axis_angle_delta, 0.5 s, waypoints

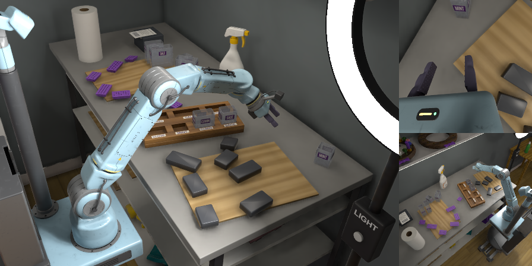R 718 -78 137, 51 -51 -69, -70 -71 1, 59. Base. Camera -130 -930 936, 43 68 -59, 86 -51 3

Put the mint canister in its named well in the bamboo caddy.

position: 10.0 -13.8 -2.9; rotation: -0.16 -0.18 -0.97 20.0
